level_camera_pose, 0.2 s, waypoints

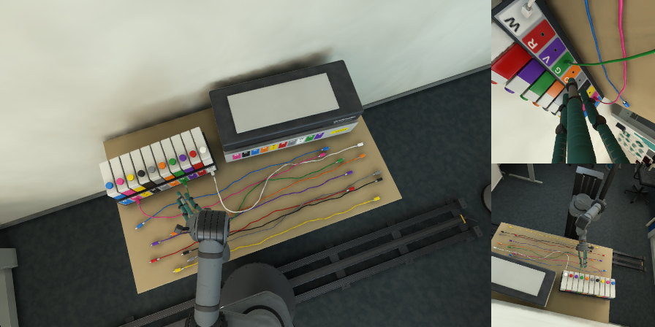R -266 1194 191, -56 43 71, 27 90 -34, 30. Base. Camera 1303, -1 96 27, 100 1 0
R434799298444543571527590466030 B500500500

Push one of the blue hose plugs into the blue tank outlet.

R430798294433543560532590472030
